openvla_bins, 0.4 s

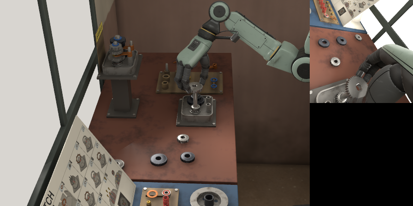R 136 -64 1788, 5 84 55, -82 34 -45, 46, tips 19 22 149, 31 87 150, 8 87 149, -13 52 67. Base. Camera 1079, -5 -83 -55

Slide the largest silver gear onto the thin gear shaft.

132 157 148 129 128 127 69 128 128 128 128 128 128 128 128 128 128 128 128 128 128 128
